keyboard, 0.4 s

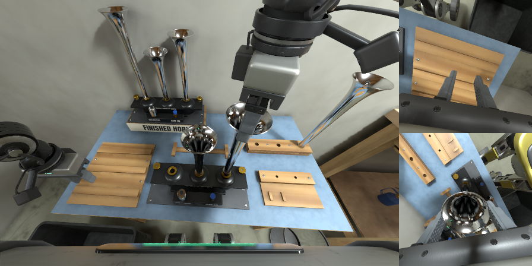R 93 180 178, 0 100 0, -39 0 -92, 79. L -364 419 148, 0 100 0, -100 0 -2, 36. Base. Head 0 52. Camera 517, 0 78 62, 100 0 0

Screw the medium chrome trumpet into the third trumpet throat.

R> f13 x6
